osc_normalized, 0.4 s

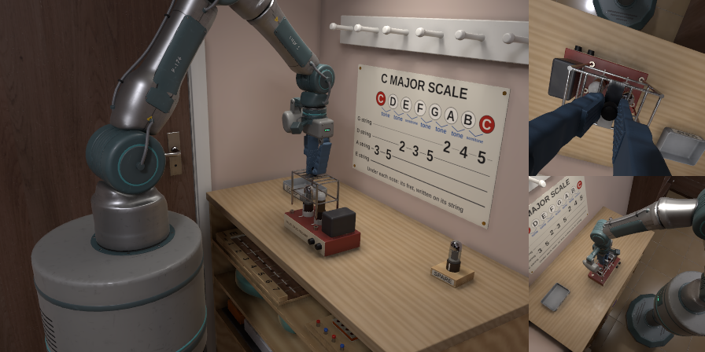R 558 34 1051, 0 0 -100, 11 99 0, 18. Base. Camera -268 -921 1483, 54 77 -34, 82 -57 -1

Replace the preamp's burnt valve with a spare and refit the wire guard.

[0.005, 0.002, 0.213, 0.000, 0.000, 0.000, 1.00, 0.000, 0.000, 0.000]
